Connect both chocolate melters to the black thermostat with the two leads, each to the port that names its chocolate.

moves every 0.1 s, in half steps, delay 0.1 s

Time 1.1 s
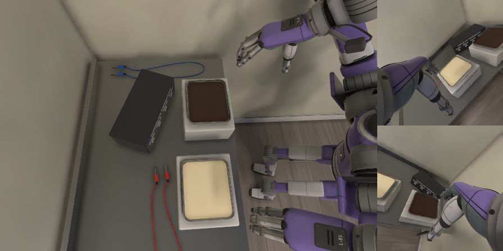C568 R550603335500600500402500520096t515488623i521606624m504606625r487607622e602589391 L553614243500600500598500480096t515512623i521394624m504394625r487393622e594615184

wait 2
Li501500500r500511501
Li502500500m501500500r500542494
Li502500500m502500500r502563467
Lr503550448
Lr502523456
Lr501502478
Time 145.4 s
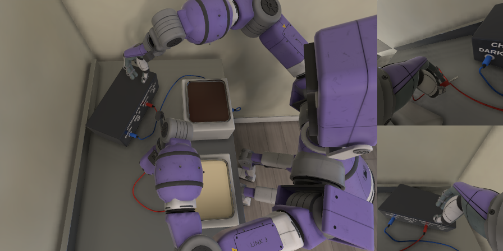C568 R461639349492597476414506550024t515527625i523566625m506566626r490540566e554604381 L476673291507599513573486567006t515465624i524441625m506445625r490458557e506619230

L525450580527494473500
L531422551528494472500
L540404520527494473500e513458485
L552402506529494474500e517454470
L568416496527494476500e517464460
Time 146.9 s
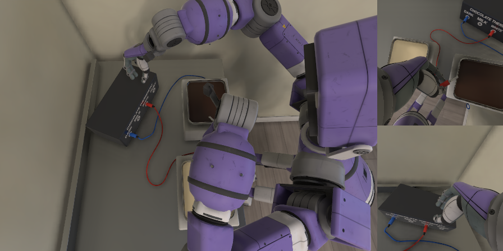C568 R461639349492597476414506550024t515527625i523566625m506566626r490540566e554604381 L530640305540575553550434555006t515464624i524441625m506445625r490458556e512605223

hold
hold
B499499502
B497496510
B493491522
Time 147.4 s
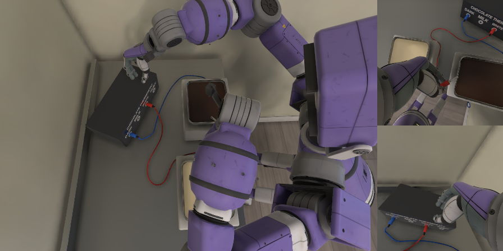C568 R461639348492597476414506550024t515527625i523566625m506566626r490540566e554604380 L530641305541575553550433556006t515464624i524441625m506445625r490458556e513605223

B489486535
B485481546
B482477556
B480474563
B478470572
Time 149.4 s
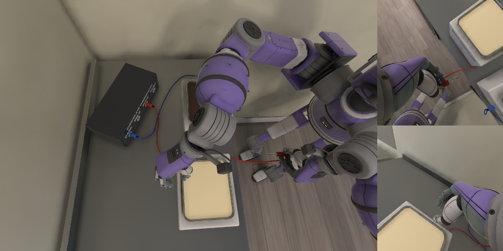C568 R496639266512597477404506474024t515527625i523566625m506566626r490540566e538604354 L575640284491575566496434575006t515464624i524441625m506445625r490458556e621605214

hold
hold
R504502511500506500500 L499516492
R509508523500512500500 L495536481
R515514541500522500500 L492560465
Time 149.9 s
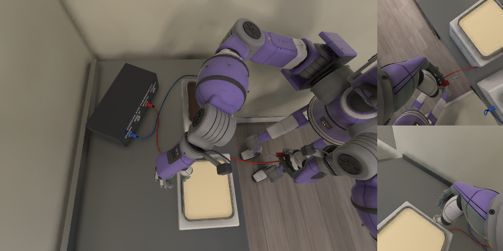C568 R496639267511597477403506476024t515527625i523566625m506566626r490540566e538604356 L575643283491575566496434575006t515464624i524441625m506445625r490458556e622607213

R520518555500530500500 L490578456500498500500
R524520566500538500500 L489590450
R525524567500538500500 L489590450
R523532560501534498500 L489590450
R518540548501526498500e502500530 L490586453500498500500e530542483
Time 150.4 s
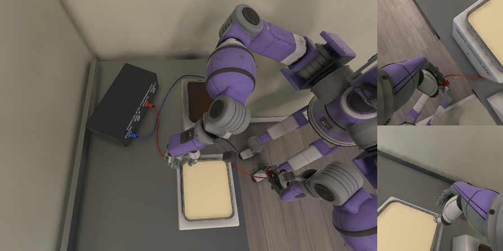C568 R501645282504596474400505505024t515527625i523566625m506566626r490540566e538603369 L572663271491574566495433574006t515464624i524441625m506445625r490458556e628621206

R510538526501514498500 L490570461
R504532511500506500500 L494548472
R500520503 L497526485
hold
hold
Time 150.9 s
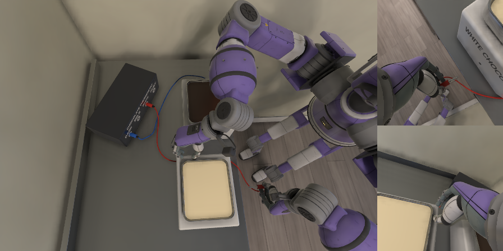C568 R503652287501596474401505515024t515527625i523566625m506566626r490540566e538604371 L570677264490574566494433574006t515464624i524441625m506445625r490458556e632627204

hold
R504512501501500498500t500502499i500501500m500499499 L479502501500502503500
R509524502t501507499i500498500m500496499r500500499 L457502499501502506500
R506526502t500502500i500499500m500498500r500499500 L446502497
R502520501t500503500m500499500r500499500 L446500497
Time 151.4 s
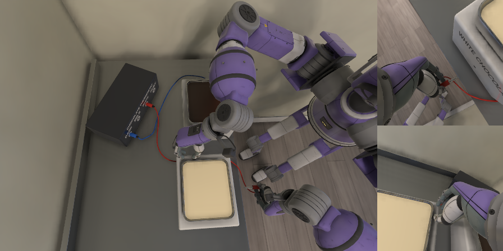C568 R504655287502597474401506514018t516531624i523565625m506564625r490540566e537605371 L563677263489574566497433574006t515464624i524441625m506445625r490458556e628627205

R500516500t500510497i499495499m500495498r500500498 L454500496
R500516500t500501500i500500501m500499500r500501500 L463500498
R500514500t500496501i500500501m500501501 L471500497
R502514501501500498500m500503502 L477500499
R503516500i501500500m500504503 L481500498
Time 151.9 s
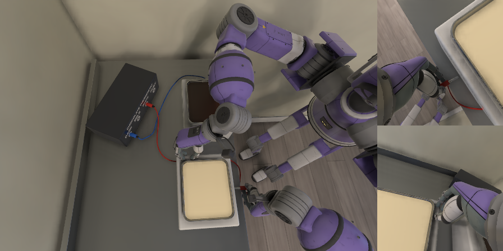C568 R504657287501597474401505515016t515531624i523564626m506561624r490541566e537607371 L554677263489574566496433574006t515464624i524441625m506445625r490458556e621628208

Rm500505503 L481500498
L487500500
Rt499498500m500506503 L494500501
hold
Rt499497500m501507504
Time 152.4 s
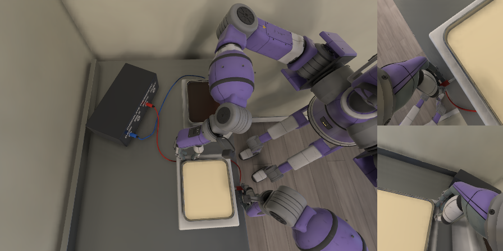C568 R504658287501597474401505515017t515531624i524564625m506561623r490541566e537607371 L552677263489574566497433574006t515464624i524441625m506445625r490458556e619628209

L498500499t502477491i497511496m500511495r500499499
R500524500m500508505 L493502499t503476490i497512495m500512494
R500530500i499500500 L485502496500502500500
R501532498i499501500m500509505 L477502497t503476490
Rt500499501m500510506 L471502497e481494510
Rm500510506e498502496 L464500496e477492509
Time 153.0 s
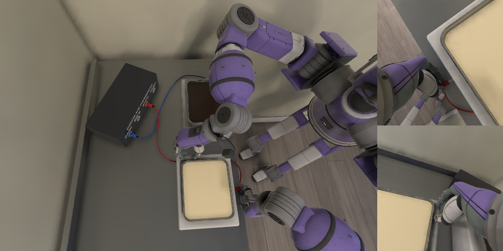C568 R504658287500596474401504515018t515530624i523564625m506561623r490541566e537607371 L550677262490574566497433574006t515464624i523442625m507445625r490457556e617628210

Ri500499500m500507504 L463500498
Rt501506498i500496499m500500501r500500499 L458500497
Rt501511497i500494499m500496500r500500497 L461502497
Rt501509498i500496499m500497500 L471500497
R498530499r500500497 L474500497
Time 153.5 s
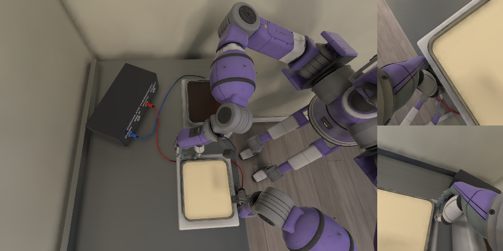C568 R504658287500597474401504515015t515532624i523560625m507563623r490541565e537606371 L546677262491574566497433574006t513465624i523442625m507445624r490457556e614627212

R501520498t500501500i500501500m499498501r500500497 L486500499
R500512497t499499500i500502500m499499501 L496500499
R498510499t499497501i500503501m499499502r500500497 L496500499
Rm500500502r500501498
Rt500497501m500502502r500501500 L493500499
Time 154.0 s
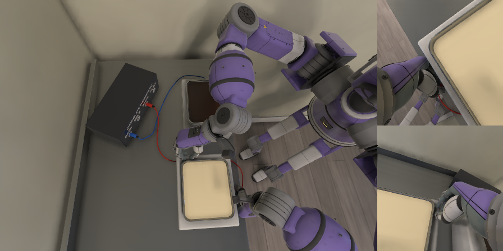C568 R504658287501597474401505515010t515536623i523561625m506561623r490541560e537606371 L546677262490574566497433574006t514465624i523442625m507445625r490457556e615627211

Rt500497501r500500502
Ri500501500
Rt500497500i500502500m500503502r500499502 Lt503482494i499506498m499506497r500501502
Rt500495500i500504500m500504502r500499504 Lt501496498i500498500m500496499r500503506
Rt500493501i500504501m500505502r500499505 Lt501507500i500492500m500489500r500501507
Lt501508501i500492501m500488501r500502508
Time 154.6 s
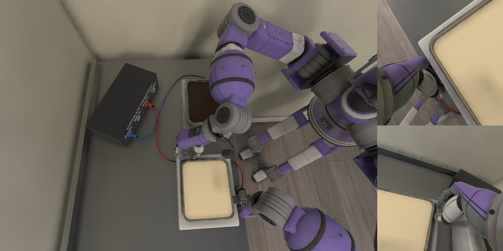C568 R504658287501597474401505515018t515530624i523564625m506562623r490540564e537606371 L546677262490574566497433574011t514466624i523439625m507441624r490459561e615627211

Ri501503501m500506503 Lt501509501m499490502
Ri501504500m500507503 Lt500504500m499497500r500501503
Rt500497500m500508503 Lt500501500
R500508500i501504501m500509504 L501498498t500499500m500501500
R502492501t499496501i500503501m500510504 L506480492
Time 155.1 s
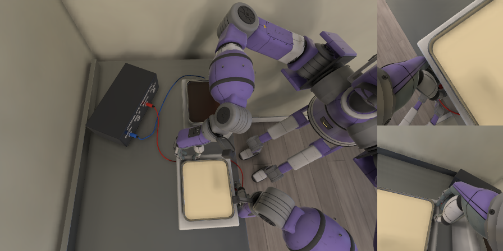C568 R504658287502597474401506515022t515528624i524566625m506562623r490540566e537606371 L545677262489574566497433574025t515473625i523433626m506433625r490460566e615627211

R502474504t499498501m500510505 L516458487
R509454518t500501500i500499500m500508503 L533432488m500501500
R522444533m500498499 L549412494e533456491
R535446549m500495498e512490549 L558404498e539452490
R541450557m500495498e507508555 L561402504
